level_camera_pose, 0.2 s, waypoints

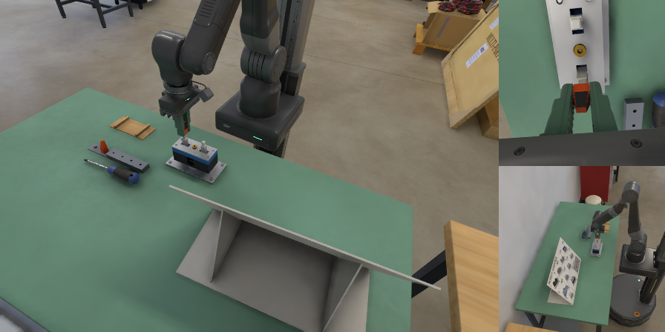R -153 479 600, -1 100 0, -42 0 -91, 15. Base. Camera 612, 5 71 70, 100 -7 0
R462620400499600500458500409015 B500500500

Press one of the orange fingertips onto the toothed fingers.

R462621400499600500458500409001
